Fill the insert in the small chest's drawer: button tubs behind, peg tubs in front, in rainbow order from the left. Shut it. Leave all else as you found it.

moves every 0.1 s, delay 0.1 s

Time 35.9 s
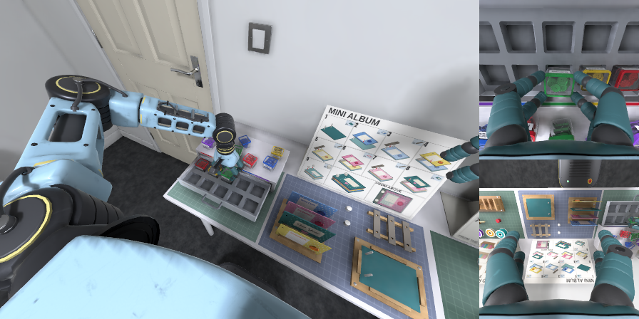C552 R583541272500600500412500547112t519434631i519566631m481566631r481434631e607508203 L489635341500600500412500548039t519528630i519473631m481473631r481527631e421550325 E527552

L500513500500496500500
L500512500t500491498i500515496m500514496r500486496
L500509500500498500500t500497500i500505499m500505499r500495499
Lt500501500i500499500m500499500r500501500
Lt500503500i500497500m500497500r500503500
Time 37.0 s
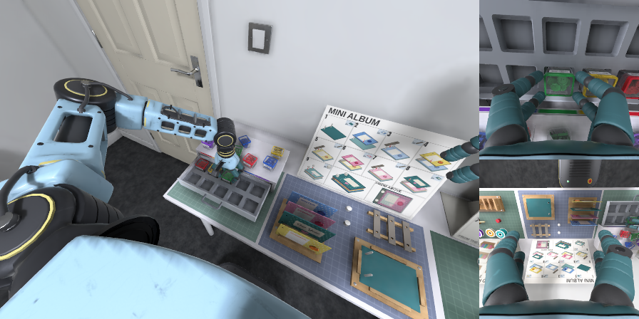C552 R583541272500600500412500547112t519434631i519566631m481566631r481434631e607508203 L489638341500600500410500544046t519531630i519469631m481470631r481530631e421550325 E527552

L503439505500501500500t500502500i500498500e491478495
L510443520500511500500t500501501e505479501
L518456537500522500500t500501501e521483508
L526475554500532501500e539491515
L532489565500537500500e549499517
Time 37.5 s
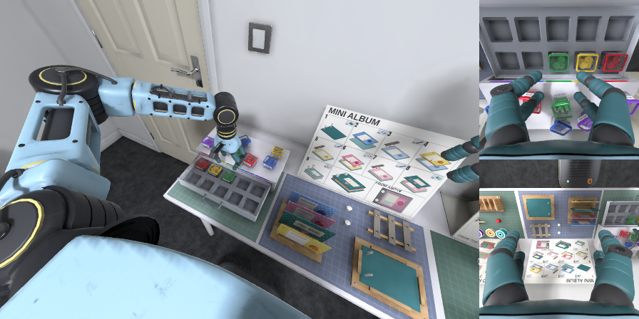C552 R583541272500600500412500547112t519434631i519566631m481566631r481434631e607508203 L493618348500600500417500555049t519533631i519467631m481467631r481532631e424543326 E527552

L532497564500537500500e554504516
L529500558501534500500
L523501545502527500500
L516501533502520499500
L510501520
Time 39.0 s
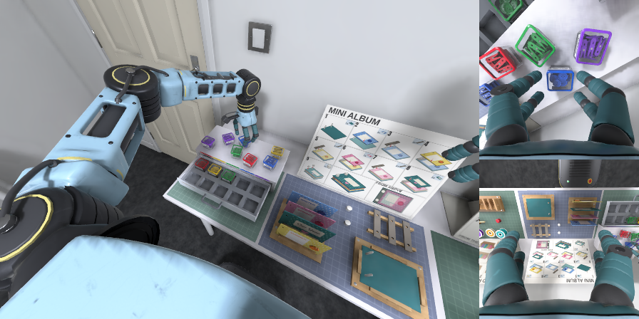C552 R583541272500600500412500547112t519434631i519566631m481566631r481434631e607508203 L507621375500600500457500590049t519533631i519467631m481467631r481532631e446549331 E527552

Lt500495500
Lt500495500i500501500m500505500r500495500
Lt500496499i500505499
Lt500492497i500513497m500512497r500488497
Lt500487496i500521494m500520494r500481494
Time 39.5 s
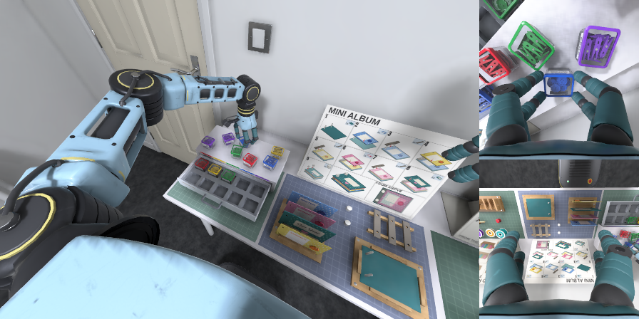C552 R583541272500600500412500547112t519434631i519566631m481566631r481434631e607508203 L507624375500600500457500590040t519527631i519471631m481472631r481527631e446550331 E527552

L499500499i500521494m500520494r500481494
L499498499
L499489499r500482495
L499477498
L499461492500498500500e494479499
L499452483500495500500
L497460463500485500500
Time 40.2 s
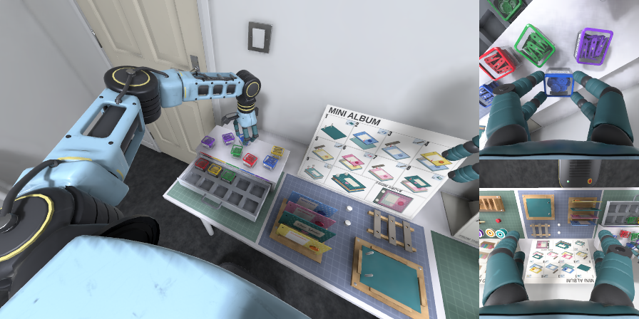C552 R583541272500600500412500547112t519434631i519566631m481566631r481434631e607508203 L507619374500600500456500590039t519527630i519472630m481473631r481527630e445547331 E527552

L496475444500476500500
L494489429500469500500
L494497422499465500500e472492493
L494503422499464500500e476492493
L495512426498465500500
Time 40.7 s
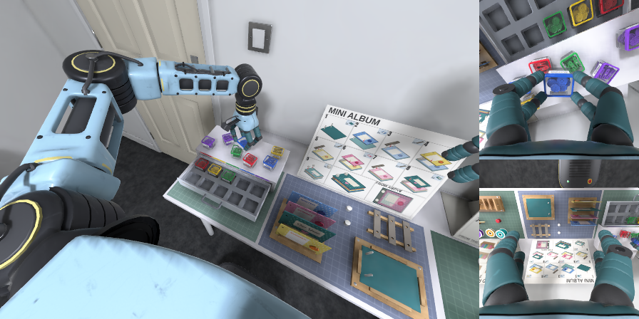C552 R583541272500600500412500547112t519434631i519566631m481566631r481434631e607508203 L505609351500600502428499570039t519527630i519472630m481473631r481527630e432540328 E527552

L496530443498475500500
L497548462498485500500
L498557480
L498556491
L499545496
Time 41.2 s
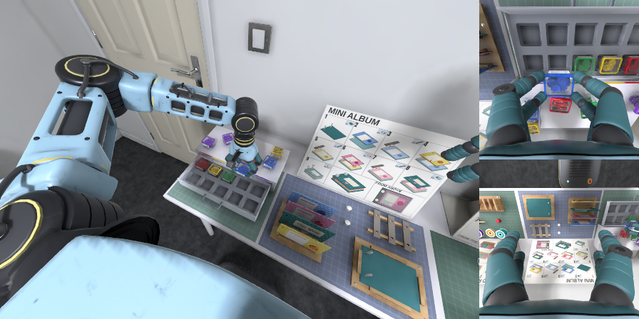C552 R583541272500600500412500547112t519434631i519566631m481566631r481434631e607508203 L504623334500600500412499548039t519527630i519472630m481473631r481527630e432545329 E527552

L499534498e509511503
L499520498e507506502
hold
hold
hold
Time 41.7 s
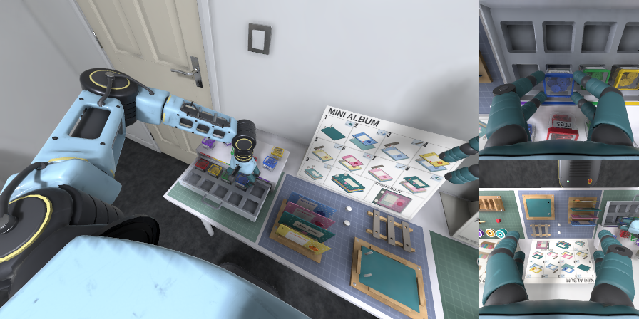C552 R583542272500600500412500547112t519434631i519566631m481566631r481434631e607508203 L503635333500600500412500547039t519527630i519472630m481473631r481527630e434549329 E527552

hold
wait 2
L500505499
L500510500
L500513500500499500500
L499512500t500491498i500515496m500515496r500486496
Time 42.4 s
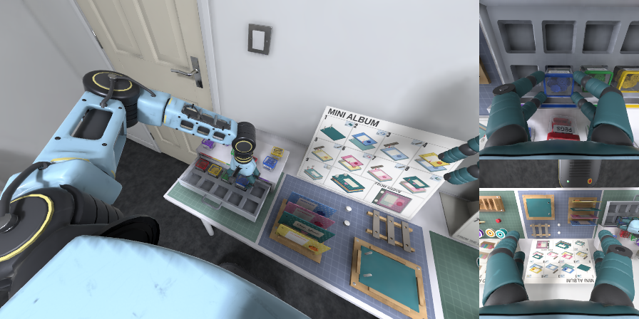C552 R583542272500600500412500547112t519434631i519566631m481566631r481434631e607508203 L503638333500600500412500547039t519527630i519472630m481473631r481527630e434550330 E527552

L499508499t500497499i500505499m500505499r500495499
L499504499t500501500i500499500m500499500r500501500
Lt500503500i500497500m500497500r500503500
hold
hold
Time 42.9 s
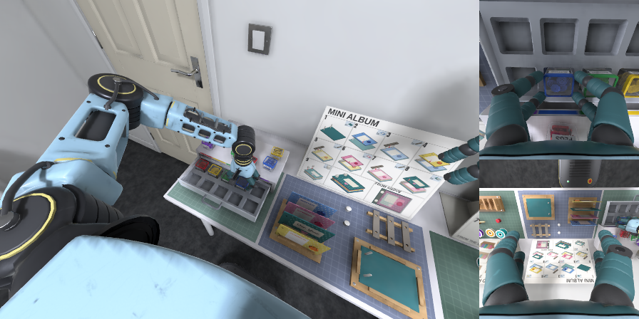C552 R583542272500600500412500547112t519434631i519566631m481566631r481434631e607508203 L503640333500600500412500547044t519529630i519469631m481470631r481529631e435551330 E527552

L500498499i500501500
L500488499t500501500i500500501m500499500r500501500
L499475500t500502500i500498500m500498500r500503500
L496456504
L490443510t499502501i500498500
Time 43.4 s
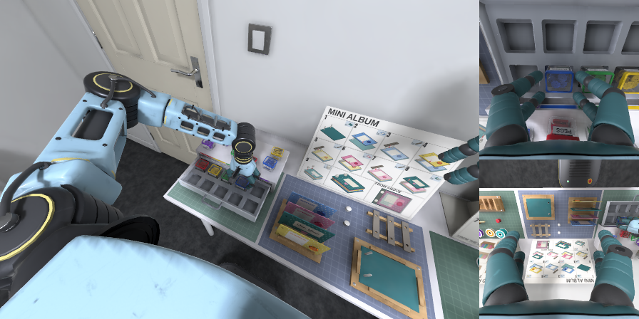C552 R583542272500600500412500547112t519434631i519566631m481566631r481434631e607508203 L503636333500600500412500547047t519531630i519468631m481469631r481531631e434550329 E527552

L477445524e472478490
L463456539m500499500
L452473551500501500500
L446486558
L444495560r500500501
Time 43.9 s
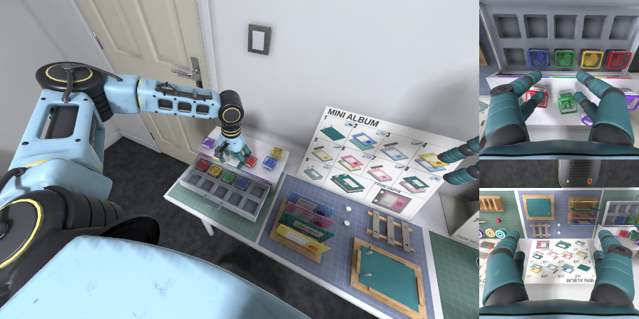C552 R583542272500600500412500547112t519434631i519566631m481566631r481434631e607508203 L493619346501600500412501547050t518533631i519467631m481468631r481533630e423544326 E527552

L444499560
L449500554501501501500e489502494
L455500547
L465500537
L474500527
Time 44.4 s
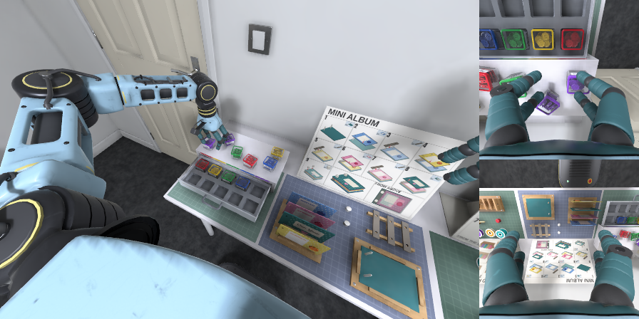C552 R583542272500600500412500547112t519434631i519566631m481566631r481434631e607508203 L473618368501600499412501548050t518533631i519467631m481468631r481533631e415545322 E527552

L484500516
hold
hold
hold
hold
L500507500
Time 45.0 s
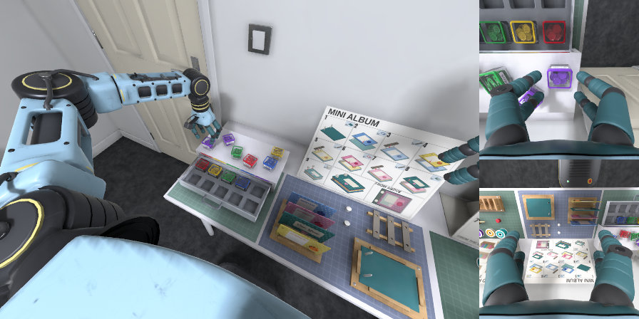C552 R583542272500600500412500547112t519434631i519566631m481566631r481434631e607508203 L468618374500600500412500548050t518533631i519467631m481468631r481533631e414546322 E527552

L500515501
L500520501
L500519501t500495500i500505500m500505501r500495500
L499513500
L499507499t500495499i500505500r500494499
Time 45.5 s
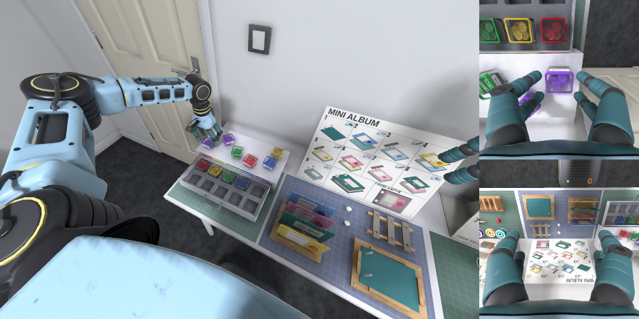C552 R583542272500600500412500547112t519434631i519566631m481566631r481434631e607508203 L468624374500600500412500548046t518531631i519468631m481469631r481531631e416548322 E527552

Lt500495500i500505500m500505500r500495500
Lt500496499i500505499m500506499r500495499
Lt500492498i500513497m500513496r500488497
Lt500487496i500520494m500521493r500480494
Li500521494r500480494
L500498499m500520494
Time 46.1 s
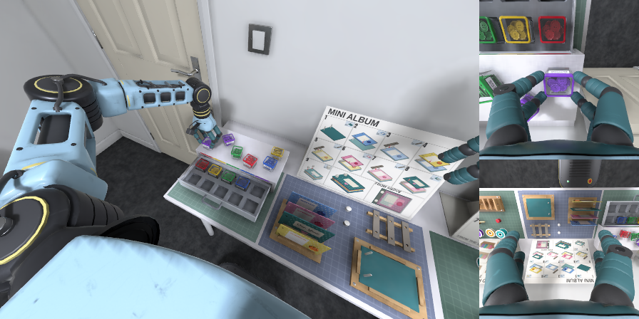C552 R583542272500600500412500547112t519434631i519566631m481566631r481434631e607508203 L468625374500600500412500548040t519527630i519472631m481473631r481527631e416548323 E527552

L500489499
L502478497
L513469486e499489499
L527467473e502485500
L541475459
L551485450
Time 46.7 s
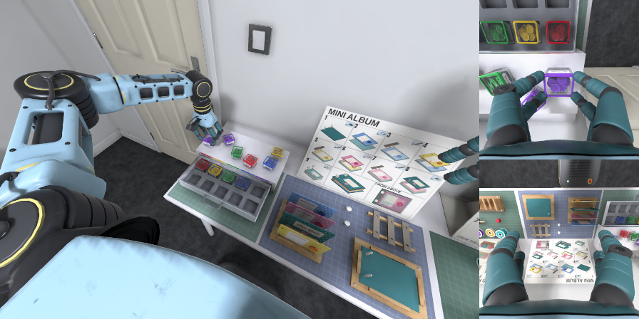C552 R583542272500600500412500547112t519434631i519566631m481566631r481434631e608508203 L473617370500600501412500548040t519527630i519472631m481473631r481527631e415544322 E527552

L557494445
L559498442499500500500
L560500441e532493514
L560500440
L560500440
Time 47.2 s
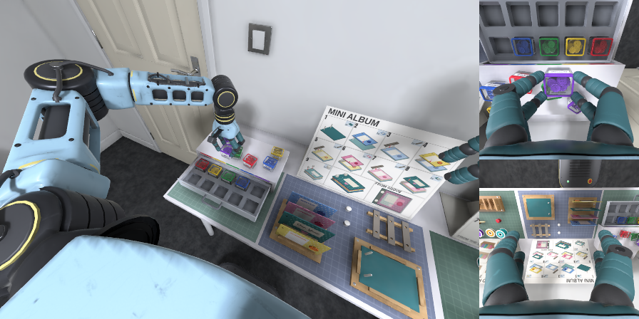C552 R583542272500600500412500547112t519434631i519566631m481566631r481434631e607508203 L492614351500600501412499548039t519527630i519472631m481473631r481527631e422542325 E527552

L559504441
L553518447499499499500e551504512
L544534455e550510509
L529546470
L516550482
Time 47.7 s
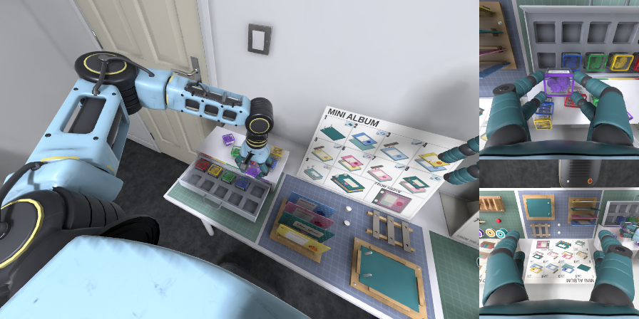C552 R583542272500600500412500547112t519434631i519566631m481566631r481434631e607508203 L515620329499600501412499547039t519527630i519472631m481473631r481527631e443543331 E527552

L506543492
L501534496
L500521498
hold
L500504499
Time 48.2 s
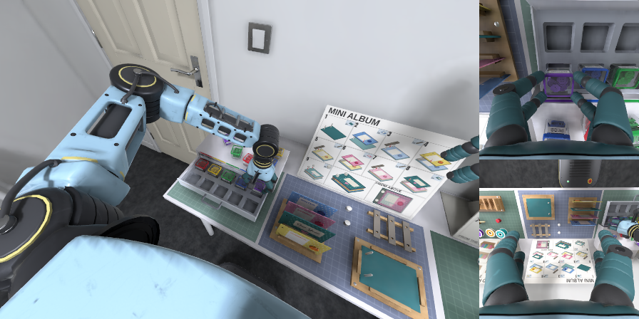C552 R583541272500600500412500547112t519434631i519566631m481566631r481434631e607508203 L517633326500600500412500547039t519527630i519472631m481473631r481527631e447548331 E527552

hold
hold
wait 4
L498500500
hold
hold
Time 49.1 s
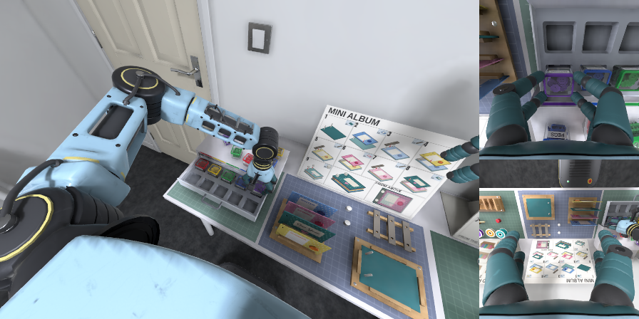C552 R583541272500600500412500547112t519434631i519566631m481566631r481434631e607508203 L517635326500600500412500547039t519527630i519472631m481473631r481527631e447549331 E527552

hold
hold
L500504499
L500509500
L499513500500501500500
L499512500t500491498i500515496m500515496r500486496
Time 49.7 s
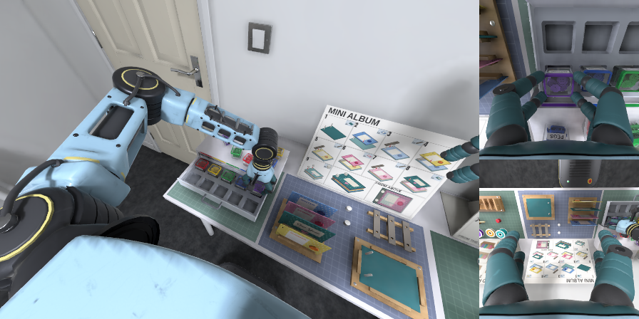C552 R583541272500600500412500547112t519434631i519566631m481566631r481434631e607508203 L517636326500600500412500547039t519527630i519472631m481473631r481527631e448549331 E527552

L499508500t500497499i500505499m500505499r500495499
L499504500t500501500i500499500m500499500r500501500
Lt500503500i500497500m500497500r500503500
hold
hold
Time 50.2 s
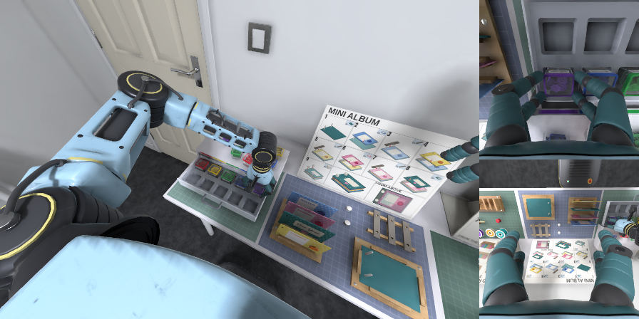C552 R583541272500600500412500547112t519434631i519566631m481566631r481434631e607508203 L517639326500600500412500548045t519530630i519469631m481470631r481530631e448551331 E527552

L499498499
L499488499m500499500r500501500
L499475499t500502500i500499500m500498500r500503500
L499455501e492476499
L498441505m500498500
L493443521500504500500
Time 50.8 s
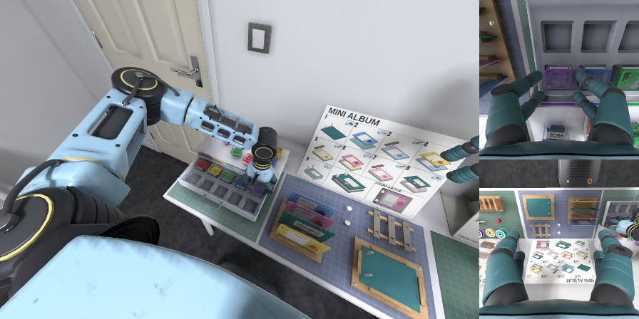C552 R583541272500600500412500547112t519434631i519566631m481566631r481434631e607508203 L517633326500600500412500548047t519532630i519468631m481469631r481532631e446548331 E527552

L487456539500508500500
L483474551500510501500i500499500
L483488553500510501500
L485497545500508501500
L489500534500506500500
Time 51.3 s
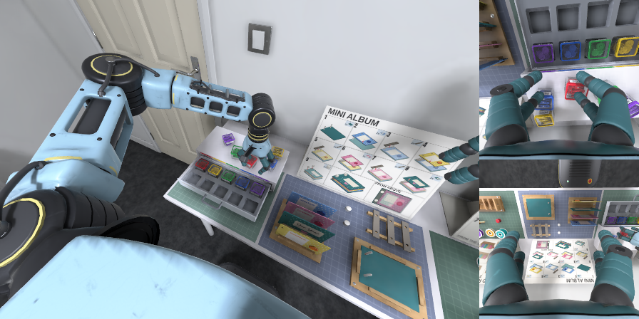C552 R583542272500600500412500547112t519434631i519566631m481566631r481434631e607508203 L513618340500600500417500556049t519532630i519468631m481468631r481533631e440542330 E527552

L493501520
L496500510501502500500
hold
hold
hold
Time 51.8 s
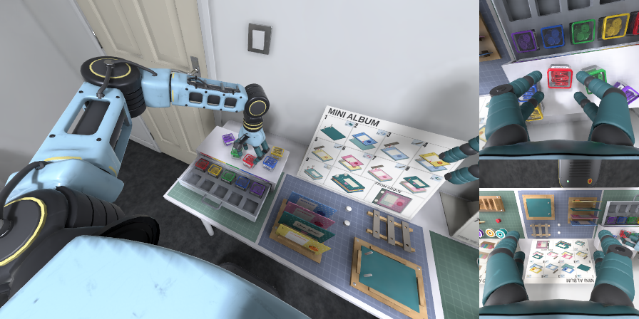C552 R583542272500600500412500547112t519434631i519566631m481566631r481434631e607508203 L511618349500600500420500560049t519532630i519467631m481468631r481533631e439544330 E527552

hold
L499508499
L499515500500501500500
L499520500e505505501
L499519501t500496500i500505500m500505500r500495500
L499514500
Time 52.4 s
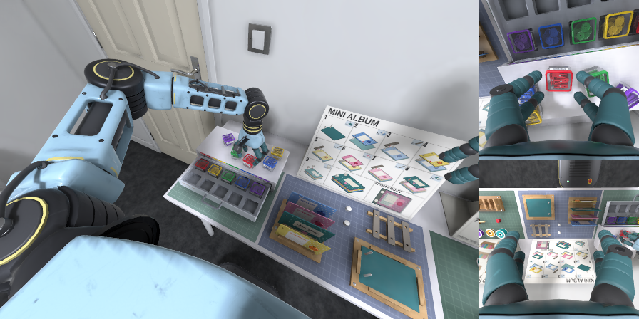C552 R583542272500600500412500547112t519434631i519566631m481566631r481434631e607508203 L511622349500600500421500561049t519532630i519467631m481468631r481533631e440545330 E527552

Lt500496500
Lt500496500i500504500m500505500r500495500
Lt500497500i500505499m500505499r500495499
Lt500493499i500512498m500512498r500488498
Lt500488497i500520495m500520495r500481495
Lt500488497m500520494r500480494
L499498499
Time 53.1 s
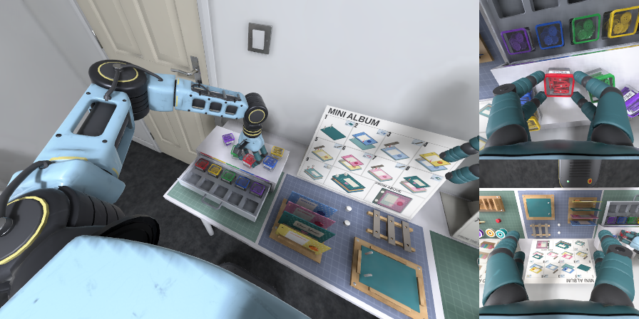C552 R583541272500600500412500547112t519434631i519566631m481566631r481434631e607508203 L511625350500600500421500561039t519528630i519472631m481473631r481528631e440545330 E527552

L499489499
L498477499
L491461498
L480452496500499500500
L459460493500497500500
L440476490500495500500e442493481
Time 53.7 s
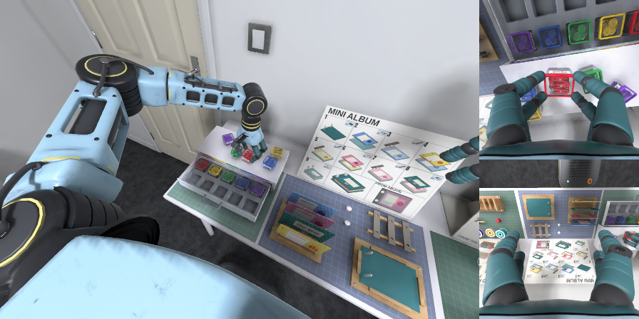C552 R583541272500600500412500547112t519434631i519566631m481566631r481434631e607508203 L507613349500600500420500561039t519528630i519472631m481473631r481527631e433541329 E527552

L426490488500494500500e432500473
L420496487499493500500
L418499486499493501500
L419500486499493501500
L420504486499493501500
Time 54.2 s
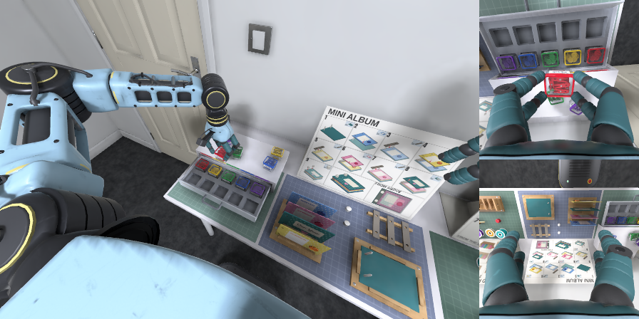C552 R583542272500600500412500547112t519434631i519566631m481566631r481434631e608508203 L482610346501600501416500555039t519528630i519472631m481473631r481527631e411542319 E527552

L424511486499493501500
L440530488
L460548492
L479558495
L491557497
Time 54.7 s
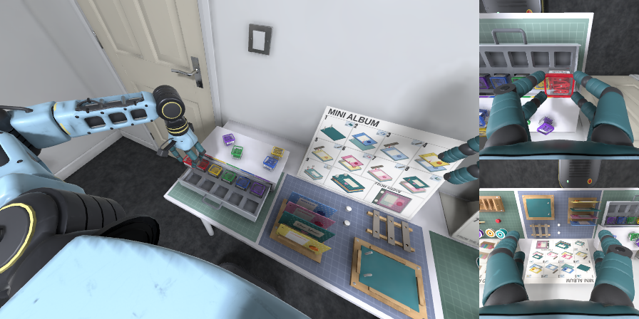C552 R583542273500600500412500547112t519434631i519566631m481566631r481434631e608508203 L456617342501600500412501548039t519528630i519472631m481473631r481527631e392551301 E527552

L497546498
L498534498
L499520498
hold
hold
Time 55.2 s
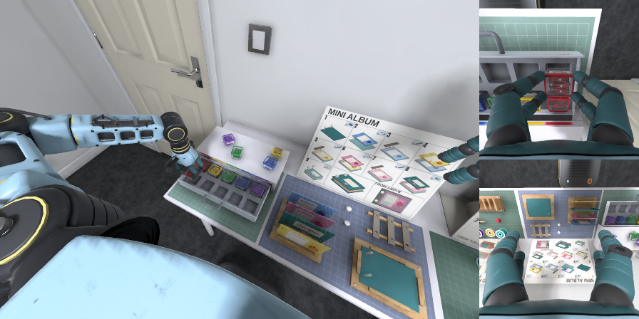C552 R583542272500600500412500547112t519434631i519566631m481566631r481434631e608508203 L453635342500600500412500548039t519528630i519472631m481473631r481527631e393552303 E527552

hold
hold
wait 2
L500505499500499500500
L500509499
L500513499500498500500
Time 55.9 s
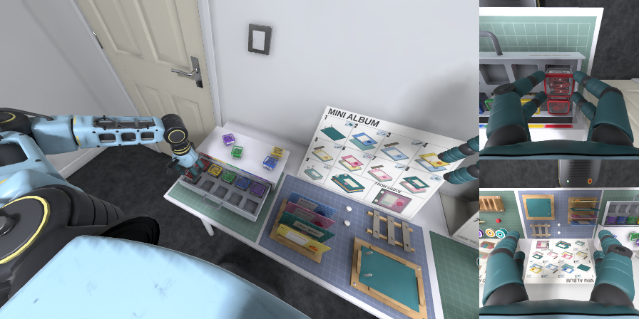C552 R583542273500600500412500547112t519434631i519566631m481566631r481434631e608508203 L453636342500600500412500548039t519528630i519472631m481473631r481527631e393553303 E527552

L500512499t500491498i500514496m500514496r500486496
L500508499t500497499i500505499m500505499r500495499
Lt500501500i500499500m500499500r500501500
Lt500503500i500497500m500497500r500503500
hold
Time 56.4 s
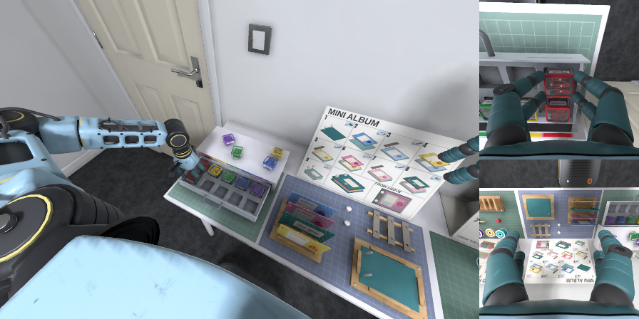C552 R583542272500600500412500547112t519434631i519566631m481566631r481434631e608508203 L453640342500600500411500546041t519529630i519471631m481472631r481528631e395553304 E527552

hold
L500498499
L500487499m500499500r500501500
L501473500t500502500i500498500m500497500r500502500
L508453501
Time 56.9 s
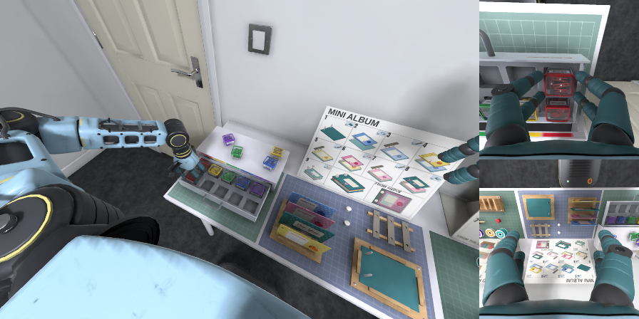C552 R583542273500600500412500547112t519434631i519566631m481566631r481434631e607508203 L453639342500600500411500546045t519531630i519469631m481470631r481531631e394553304 E527552

L519441503r500502500
L539445507500499500500
L559458512500498500500e538481542
L575476515e555479555
L583488517500498501500e569478557
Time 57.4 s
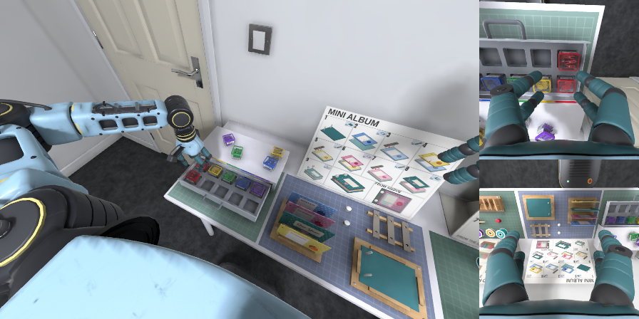C552 R583542273500600500412500547112t519434631i519566631m481566631r481434631e608508203 L463621344500600500411500545049t519532630i519468631m481467631r481533631e397550308 E527552

L587495517500498500500
L588498516500498500500
L588499516500498499500
L588500516501498499500
L588500516501498498500e585503517
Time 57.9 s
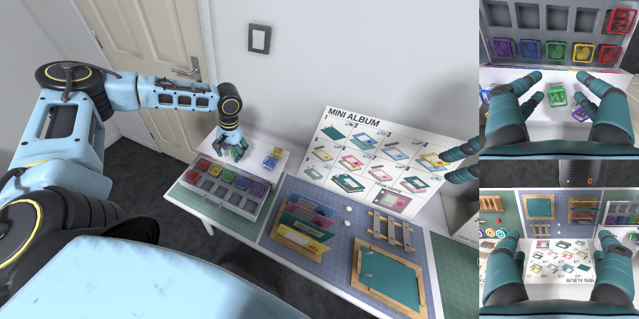C552 R583542272500600500412500547112t519434631i519566631m481566631r481434631e607508203 L499618351498600499410499543049t519532630i519468631m481467631r481533631e433544329 E527552

L587500516501498498500e585505508
L580500515501498498500
L570500513
L554500509501498499500
L539500506
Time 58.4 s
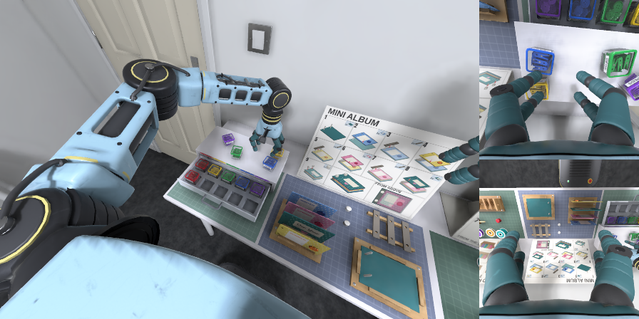C552 R583542272500600500412500547112t519434631i519566631m481566631r481434631e607508203 L530618357499600499408500540049t519532630i519468631m481467631r481533631e463547329 E527552

L523500503
R498499499
hold
L500500500
hold
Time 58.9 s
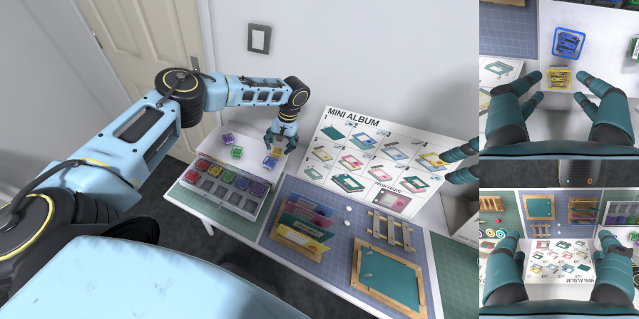C552 R583542272500600500412500547112t519434631i519566631m481566631r481434631e607508203 L539618358500600500408500539049t519532630i519468631m481467631r481533631e470548328 E527552

L499500500
hold
L499501500
L499507500
L499515500500501500500
L500519500
L500519500t500496500i500505500m500505500r500495500
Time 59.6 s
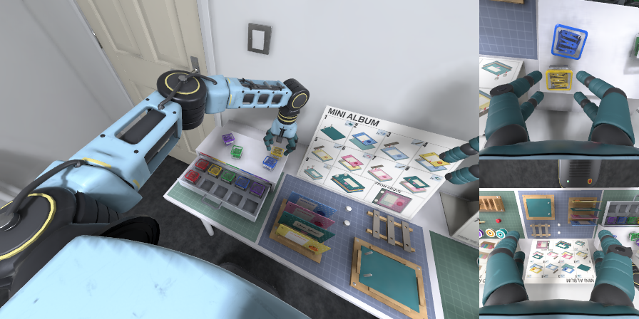C552 R583542272500600500412500547112t519434631i519566631m481566631r481434631e607508203 L539621359500600500408500540049t519532630i519468631m481467631r481533631e471550327 E527552

L500513500501501499500
L499507499t500496500
Lt500496500i500504500m500505500r500495500
L498501499500500500500t500498500
Lt500493499i500512498m500512498r500489498
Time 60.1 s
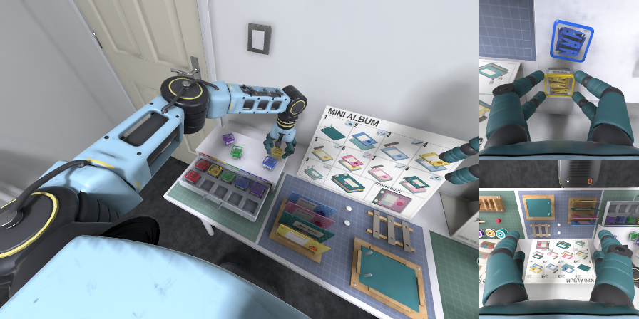C552 R583542272500600500412500547112t519434631i519566631m481566631r481434631e607508203 L539625359500600500409500540042t519529631i519471631m481471631r481529631e471552327 E527552

Lt500489498i500520495m500519495r500482495
Lt500488497i500520494m500520494r500481494
L499499499
L499489499
Re500499501 L497477499e497486501
L487463495
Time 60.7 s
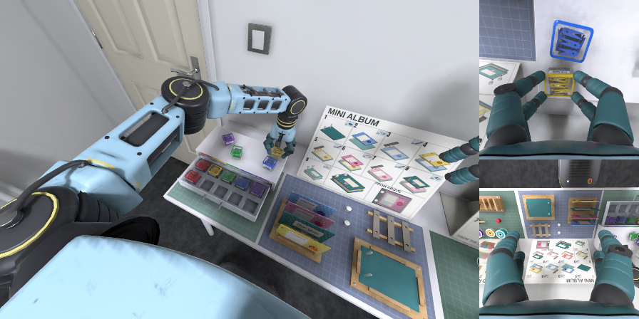C552 R583542272500600500412500547112t519434631i519566631m481566631r481434631e607508203 L539624359500600500408500540039t519528630i519473631m481473631r481527631e470551327 E527552

L474457490500501500500
L454466483
L438479477500502500500
L426491473499502500500e423487502
L421497471499503500500e420491495
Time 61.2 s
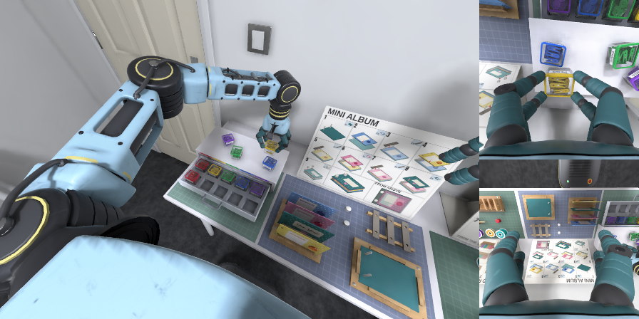C552 R583542272500600500412500547112t519434631i519566631m481566631r481434631e607508203 L528612355500600501409500541039t519528630i519473631m481473631r481527631e456543330 E527552

L420499470
L421499469499503501500
L421500469
L421500469499503501500
L421502470498503501500
